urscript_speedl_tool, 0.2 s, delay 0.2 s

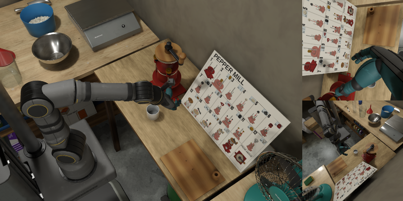R 88 914 693, 36 35 87, 34 82 -47, 74, tips 13 -4 105, 18 83 105, 3 83 105. Base. Camera 1183, 0 81 58, 100 0 0

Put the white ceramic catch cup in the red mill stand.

speedl(in_tool([-0.144, 0.038, 0.083, -0.66, 0.07, -0.19]), a=5)
rq_move(20)
set_thumb([0.000, 0.000, 0.000])
set_index([0.000, 0.000, 0.000])
set_middle([0.000, 0.000, 0.000])
set_base([0.000, 0.000, 0.00])
